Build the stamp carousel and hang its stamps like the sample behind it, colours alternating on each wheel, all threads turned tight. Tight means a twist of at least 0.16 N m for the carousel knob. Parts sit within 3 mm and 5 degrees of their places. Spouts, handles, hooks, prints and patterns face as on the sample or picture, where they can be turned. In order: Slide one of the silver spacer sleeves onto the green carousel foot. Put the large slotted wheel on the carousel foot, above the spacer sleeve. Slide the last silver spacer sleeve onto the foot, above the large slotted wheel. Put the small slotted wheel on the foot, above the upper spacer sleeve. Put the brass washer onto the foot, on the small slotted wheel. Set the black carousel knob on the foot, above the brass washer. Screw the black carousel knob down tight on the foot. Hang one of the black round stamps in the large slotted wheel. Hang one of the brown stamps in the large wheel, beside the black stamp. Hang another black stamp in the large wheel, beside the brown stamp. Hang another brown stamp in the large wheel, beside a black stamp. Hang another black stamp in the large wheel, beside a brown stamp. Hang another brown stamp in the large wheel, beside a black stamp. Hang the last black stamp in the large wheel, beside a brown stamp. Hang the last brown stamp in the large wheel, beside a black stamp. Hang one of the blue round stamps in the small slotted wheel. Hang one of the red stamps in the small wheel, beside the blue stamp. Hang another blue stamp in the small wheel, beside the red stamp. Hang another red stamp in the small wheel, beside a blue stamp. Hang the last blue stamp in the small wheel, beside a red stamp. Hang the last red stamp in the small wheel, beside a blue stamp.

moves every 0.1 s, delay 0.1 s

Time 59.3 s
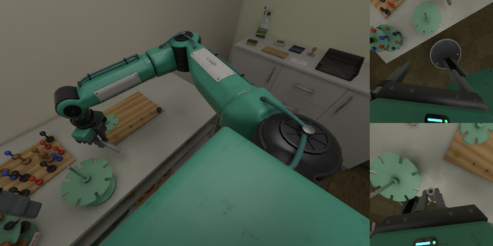C551 R422627328498600500513500599019e503557372 L430566260500600500599500514110e360529202

R493476483500486514500
R493476483499486515500
R493475483499486515500
R493476483498486514500
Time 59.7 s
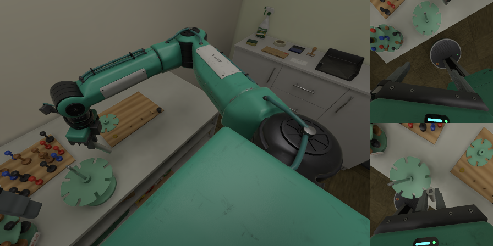C551 R418617321478597498492500600019e507555374 L430566260500600500599500514110e360529202

R493475482497486514500e511498504
R493475482497486514500
R493475482496486514500
R493476481495486514500
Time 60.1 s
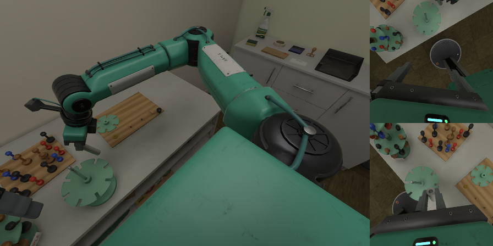C551 R415608314460591488472500596019e512555375 L430567260500600500599500514110e359530202

R494475481494486513500
R494475481494486513500
R495475481494486513500
R496476481493487512500
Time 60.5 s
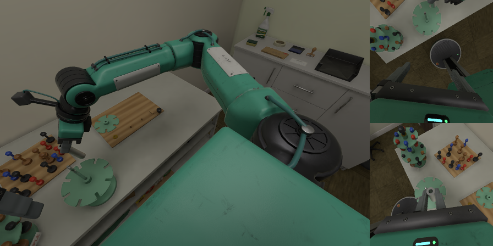C551 R412598306447580472453500588019e515558377 L430567260500600500599500514110e359530202

R496481484493489510500
R497488487494491508500
R499498492497494505500
R500505496
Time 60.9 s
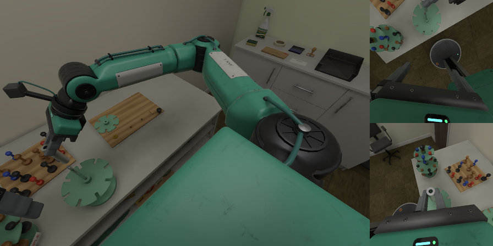C551 R410590299442569455439501579019e517562377 L430567260500600500599500514110e359530202

R501509498e500502500
R501508498
R501504499500500500500
R501501499
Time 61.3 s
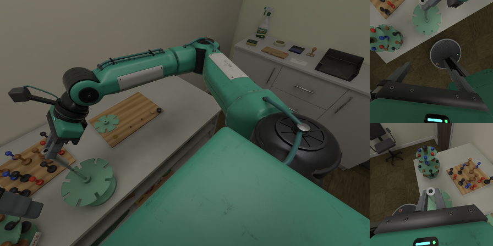C551 R410593298442567454437500578019e518563377 L430567260500600500599500514110e359529202

hold
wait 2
R500503500
R499508500
R499512499
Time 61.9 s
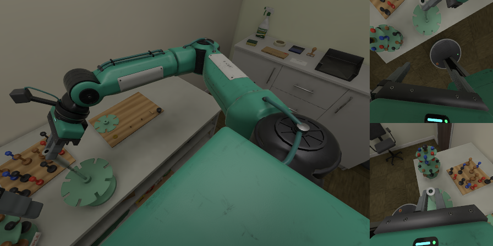C551 R410594298442567454437500578019e517564377 L430567260500600500599500514110e359529202

R500513499
R501515499
R501519500
R501528500
